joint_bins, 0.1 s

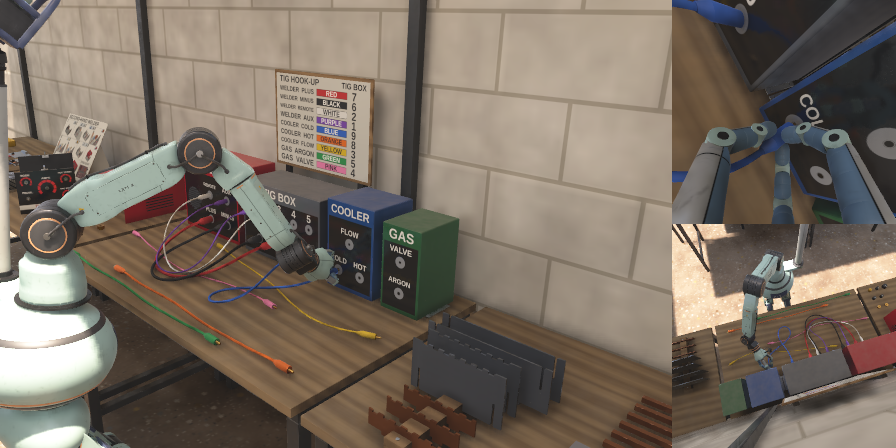R joints 33 51 90 -75 -49 107, 636 -232 70, 81 31 -50, 50 -81 30, 13, tips 0 -18 145, 7 2 140, -17 7 145. Torso joints 276. Base. Camera -528 -1393 782, 68 66 -33, 70 -71 1

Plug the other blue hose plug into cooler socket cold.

128 128 128 128 128 128 0 128 129 127 126 128 127 130 127 127 128 128 128 128
